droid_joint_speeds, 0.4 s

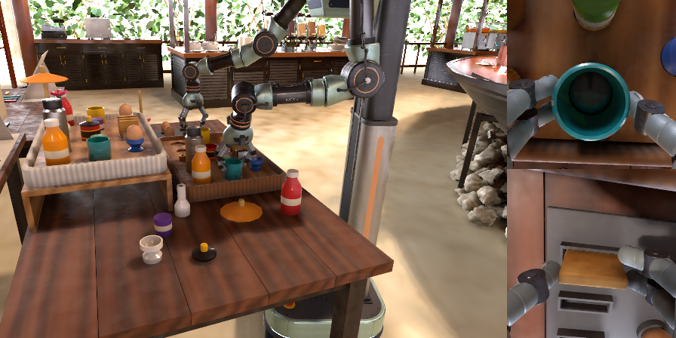R joints 29 8 44 7 -73 -37, 545 -318 822, 0 0 -100, 86 51 0, 48, tips 0 -33 145, 12 29 146, -12 35 146. L joints -14 2 99 22 -77 17, 361 170 840, 12 -33 -94, -94 -34 0, 50, tips 0 34 146, 12 -34 147, -12 -33 147. Torso joints 890. Base. Camera 335 1262 1259, -3 -93 -37, -100 2 3

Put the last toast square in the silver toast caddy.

[-0.33, 0.02, 0.84, 0.02, -0.52, 0.14, 0.73, 0.000, 0.000, 0.000, 0.000, 0.000, 0.000, 0.000, 0.000, 0.000, 0.00, 0.00, 0.01, 0.00, 0.00, 0.00, 0.58, 0.000, 0.026, 0.004, 0.000, -0.025, 0.002, 0.000, -0.023, 0.002, 0.000, 0.000, 0.000, 0.000]
